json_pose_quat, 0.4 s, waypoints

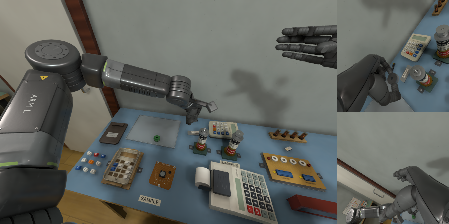R 461 -113 505, -20 98 -3, 98 20 -1, 96, tips 15 -12 123, 21 106 124, 4 106 125, -13 107 122, -28 104 102. L 513 79 172, 0 0 -100, -96 28 0, 14, tips 18 -26 107, 17 -66 108, 6 -45 63, -10 -42 56, -22 -42 51. Camera 103 31 568, 70 28 -65, 36 -93 -2
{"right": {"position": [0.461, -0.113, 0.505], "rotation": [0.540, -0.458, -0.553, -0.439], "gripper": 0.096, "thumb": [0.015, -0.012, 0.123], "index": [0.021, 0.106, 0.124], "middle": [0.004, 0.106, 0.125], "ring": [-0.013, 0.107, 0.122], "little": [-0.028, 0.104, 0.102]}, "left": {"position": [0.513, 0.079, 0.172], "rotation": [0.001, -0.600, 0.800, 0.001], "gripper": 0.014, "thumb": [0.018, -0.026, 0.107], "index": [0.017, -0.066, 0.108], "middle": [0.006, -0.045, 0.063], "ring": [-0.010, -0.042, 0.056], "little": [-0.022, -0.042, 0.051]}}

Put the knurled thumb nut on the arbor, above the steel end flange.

{"right": {"position": [0.461, -0.115, 0.505]}, "left": {"position": [0.503, 0.038, 0.178], "rotation": [-0.001, -0.570, 0.822, 0.001], "gripper": 0.000, "thumb": [0.018, -0.035, 0.103], "index": [0.019, -0.055, 0.104]}}
